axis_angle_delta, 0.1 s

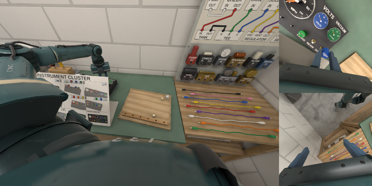R 313 -475 439, 0 0 -100, 0 100 0, 110. L 433 536 133, 0 0 -100, 73 -68 0, 24. Base. Head 31 47. Camera 97 41 572, 58 35 -73, 52 -86 0

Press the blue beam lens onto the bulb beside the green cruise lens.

right position: 0.0 0.0 0.0
left position: -2.6 3.1 -1.4; rotation: 0.09 0.06 0.99 1.9; gripper: 0.0
head: -0.1 -0.1
